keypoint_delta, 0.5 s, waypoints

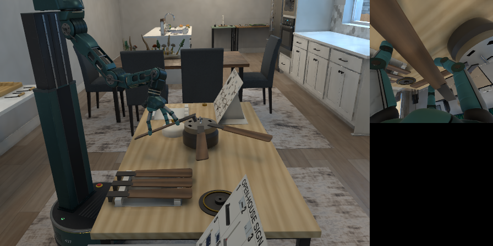R -109 556 1378, 39 92 -7, 87 -34 36, 105, tips 0 -90 149, 13 8 154, -67 39 152. Base. Camera 723, -1 37 93, 100 3 0

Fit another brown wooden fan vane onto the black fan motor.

R538467518445478480372560557t500503501i489494495m507496502 B500500500
